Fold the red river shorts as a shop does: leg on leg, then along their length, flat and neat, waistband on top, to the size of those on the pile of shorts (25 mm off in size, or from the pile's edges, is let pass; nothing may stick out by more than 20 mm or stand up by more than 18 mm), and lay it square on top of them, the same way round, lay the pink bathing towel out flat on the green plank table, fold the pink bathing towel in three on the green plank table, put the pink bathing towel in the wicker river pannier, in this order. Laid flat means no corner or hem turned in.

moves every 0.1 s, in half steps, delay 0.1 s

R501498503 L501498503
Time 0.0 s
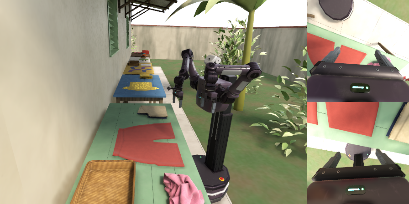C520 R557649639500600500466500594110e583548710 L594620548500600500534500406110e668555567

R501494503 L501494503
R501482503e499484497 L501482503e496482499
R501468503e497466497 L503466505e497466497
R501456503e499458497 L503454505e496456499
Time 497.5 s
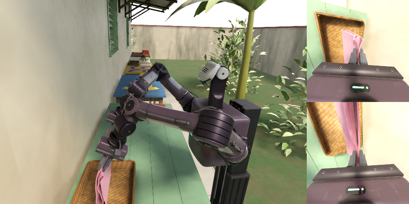C520 R445630470456589497411455493008e510556538 L450630405455589497411455493008e542559365

R468506496499504502500 L464506495499504502500
R466506500 L463508496
R466510500499500504500 L461508498501500504500
R465512499501500504500 L463510498
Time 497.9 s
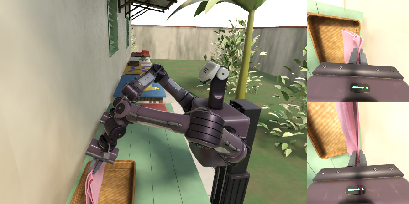C520 R437632469455589497411455495008e507557534 L441632404455589498411455495008e537561368

R465512499501500504500 L463512498499500504500
R465514499 L463516498499500504500e471510524
R462518500499500504500 L463518498499500504500e474512523
R462520500 L464518501501500504500e472518520
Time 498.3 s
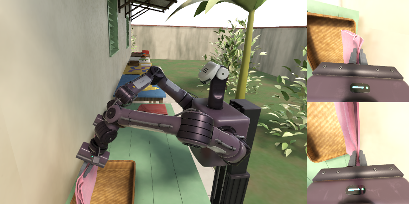C520 R428635468453588497412453495008e504560530 L431635403453588497412453495008e532563371

R462520500501500504500 L465518499501500504500
R465518499501500504500 L467518498499500504500
R469516498 L468518500499500504500e468534513
R477514501499500504500 L479514499
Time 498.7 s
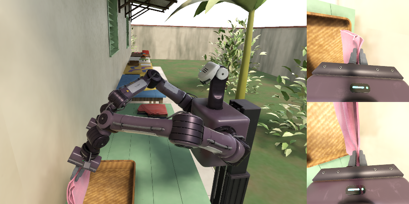C520 R419640468451587497413451495008e501564526 L423640403451587497413451495008e527566375

R485508501 L488508498
R495502503 L496500501
hold
L504498501
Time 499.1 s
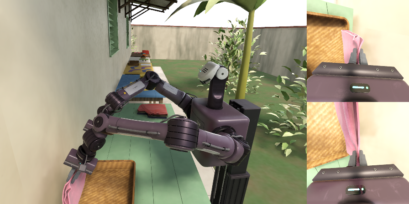C520 R416642467450587497413450495008e500566525 L420642403451587497413450495008e524570376

hold
hold
hold
hold
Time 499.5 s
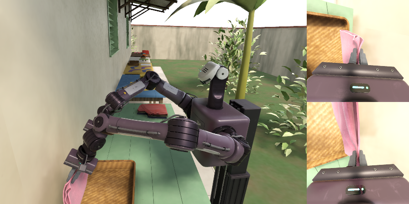C520 R416642467450587497413450495008e500566525 L420642403450587497413450495008e524570376

hold
hold
hold
hold
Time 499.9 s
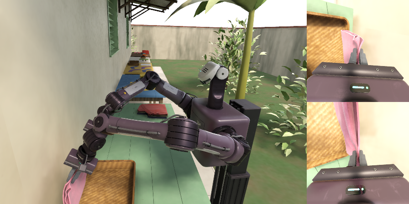C520 R416642467450587497413450495008e500566525 L420642403450587497413450495008e524570376

hold
hold
hold
L504498501499500502500
